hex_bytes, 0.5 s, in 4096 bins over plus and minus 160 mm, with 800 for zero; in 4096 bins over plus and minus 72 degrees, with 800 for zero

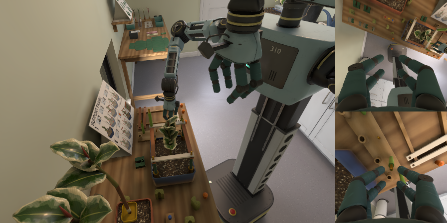R -21 706 776, 0 100 0, 40 0 92, 25, tips 19 -20 131, 19 21 131, -19 20 131, -19 -20 131. L 130 240 347, 0 100 0, -45 0 89, 30, tips 19 23 131, 19 -23 131, -19 -23 131, -19 23 131. Base. Camera 834, -4 65 76, 100 6 0

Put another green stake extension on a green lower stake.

7FE7FF92D800800800C6E8008008008008008008008008008008008008017FE800800800800BB8800800800800800800800800800800800800800800800
